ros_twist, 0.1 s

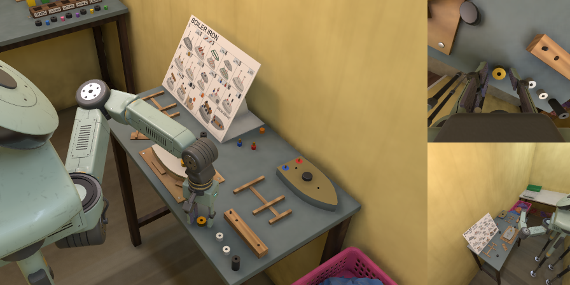R 537 -45 23, 0 0 -100, 52 -86 0, 42. Base. Camera 122 -726 1023, 41 62 -67, 83 -55 0

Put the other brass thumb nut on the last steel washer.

twist: {linear: {x: -0.003, y: -0.004, z: -0.003}, angular: {x: 0.00, y: 0.00, z: 0.00}}
gripper: {position: 0.022}
cmd_vel: {linear: {x: 0.000, y: 0.000}, angular: {z: 0.00}}
